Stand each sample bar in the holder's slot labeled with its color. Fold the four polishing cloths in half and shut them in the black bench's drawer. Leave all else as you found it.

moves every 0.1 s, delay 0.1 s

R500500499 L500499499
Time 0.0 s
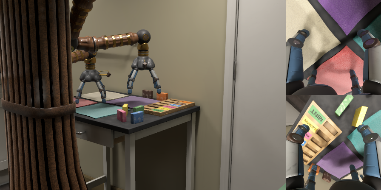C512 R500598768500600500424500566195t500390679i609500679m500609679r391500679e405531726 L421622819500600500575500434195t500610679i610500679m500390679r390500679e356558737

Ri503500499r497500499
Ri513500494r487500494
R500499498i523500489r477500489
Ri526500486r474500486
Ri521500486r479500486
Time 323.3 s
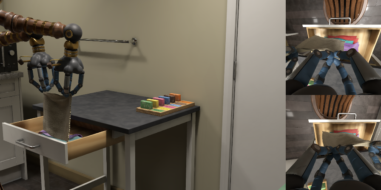C512 R412586680484598513494485599003t500487676i508498673m499509673r486504676e323495689 L380587707516598486401515491005t500515677i509501674m499490673r487497676e275528758

R498503497 L498502496
R498504495 L497503495
R497505494 L496504494
R496506493499500500500 L495506492500500501500
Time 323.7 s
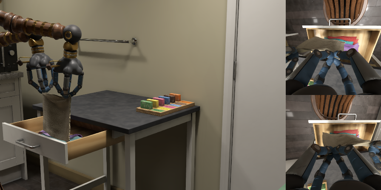C512 R411588679484598514494485599003t500487676i508498673m499509673r486504676e323495689 L379588706516598486401514492005t500515677i509501674m499490673r487497676e274528758

R495507493499500501500 L493507491
R494509492 L492508490
R494510491 L492509490499500500500
R493511491499499501500 L491510488499500501500
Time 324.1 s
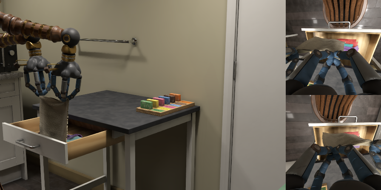C512 R409592677483598513495486599003t500487676i508498673m499509673r486504676e322496687 L376591703515598486401514492005t500515677i509501674m499490673r487497676e273528758

R493512491 L491510488499500501500
R495512492 L492511489
R496512493 L493511491
R497513495 L495512493
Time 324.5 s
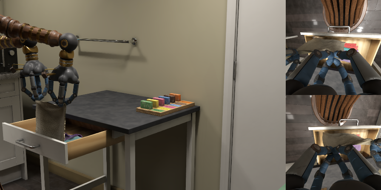C512 R406597673482598511494487599003t500487676i508498673m499509673r486504676e321497685 L372596698514598484401513491005t500515677i509501674m499490673r487497676e271527757

R498514497e502502501 L497514496e497502496
R500515499 L500515499
R502515500 L502515501
R503515501501500499500 L504516503
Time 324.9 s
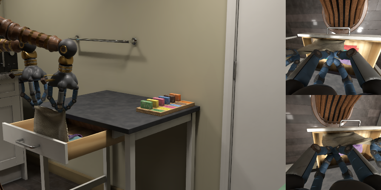C512 R405604673482598512494487599003t500487676i508498673m499509673r486504676e322499685 L372603697514598484401513491005t500515677i509501674m499490673r487497676e270528756

R504514502 L505515504501500499500
R504513504501500499500 L505514505
R505513505 L506513506501500499500t500486492i485499491m501515491r519503488
R506513505501500499500 L507513507501500499500t500489494i489499494m501511494r515503491
